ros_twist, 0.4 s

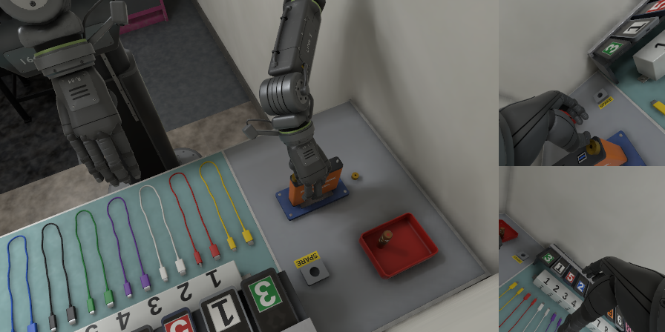R 469 75 379, 0 0 -100, 100 0 0, 81, tips 13 -10 103, 18 89 104, 3 90 105, -11 90 102, -24 88 86. L 522 343 129, 0 1 -100, -100 -9 0, 18, tips 9 -27 103, 20 -57 105, 5 -57 105, -8 -34 55, -18 -33 50. Base. Camera 805 147 774, -50 16 -85, 39 92 -6

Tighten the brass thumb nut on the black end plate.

right_twist: {linear: {x: 0.000, y: -0.001, z: 0.000}, angular: {x: 0.00, y: 0.00, z: 0.00}}
right_gripper: {position: 0.081}
right_thumb: {thumb_x: 0.000, thumb_y: 0.000, thumb_z: 0.000}
right_index: {index_x: 0.000, index_y: 0.000, index_z: 0.000}
right_middle: {middle_x: 0.000, middle_y: 0.000, middle_z: 0.000}
right_ring: {ring_x: 0.000, ring_y: 0.000, ring_z: 0.000}
right_little: {little_x: 0.000, little_y: 0.000, little_z: 0.000}
left_twist: {linear: {x: -0.038, y: -0.006, z: 0.000}, angular: {x: 0.00, y: 0.00, z: 0.00}}
left_gripper: {position: 0.022}
left_thumb: {thumb_x: 0.004, thumb_y: 0.009, thumb_z: 0.000}
left_index: {index_x: 0.000, index_y: 0.000, index_z: 0.000}
left_middle: {middle_x: 0.000, middle_y: 0.000, middle_z: 0.000}
left_ring: {ring_x: 0.000, ring_y: 0.000, ring_z: 0.000}
left_little: {little_x: 0.000, little_y: 0.000, little_z: 0.000}
cmd_vel: {linear: {x: 0.000, y: 0.000}, angular: {z: 0.000}}
